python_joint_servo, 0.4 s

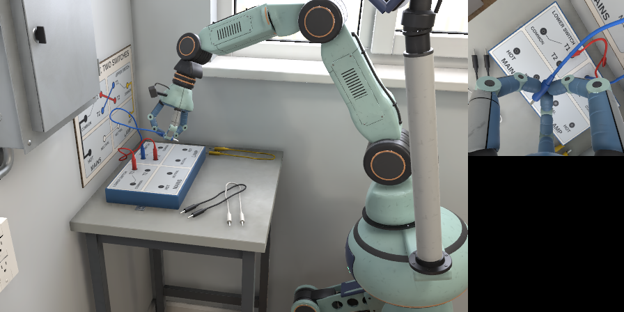R joints 11 13 89 28 56 41, 556 -14 943, 29 30 -91, 45 -88 -15, 9, tips 0 -16 131, 9 6 130, -9 6 131. Torso joints 108. Base. Camera 167 1156 1465, 15 -89 -43, -99 -17 1
arm.servo_j([0.193, 0.226, 1.547, 0.488, 0.970, 0.707])
arm.gripper.move(0.009)
arm.move_thumb(0.000, -0.016, 0.131)
arm.move_index(0.009, 0.006, 0.130)
arm.move_middle(-0.009, 0.006, 0.131)
torso.move(0.108)
base.move(0.000, 0.000, 0.000)

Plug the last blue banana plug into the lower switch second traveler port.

arm.servo_j([0.215, 0.212, 1.755, 1.145, 0.607, 0.035])
arm.gripper.move(0.000)
arm.move_thumb(0.000, -0.006, 0.125)
arm.move_index(0.007, -0.001, 0.127)
arm.move_middle(-0.007, -0.003, 0.127)
